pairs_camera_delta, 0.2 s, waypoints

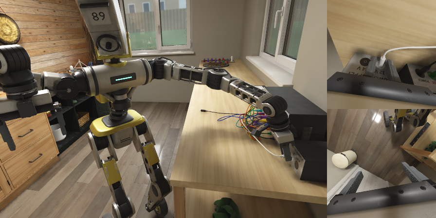R -340 77 512, 6 92 38, 83 -26 49, 110. L 466 173 713, 39 88 29, 20 -39 90, 28. Base. Camera 507, -6 -92 -38

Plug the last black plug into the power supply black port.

L: position x=-2 y=-5 z=-1 rotation rx=-0.1 ry=+0.0 rz=-0.1
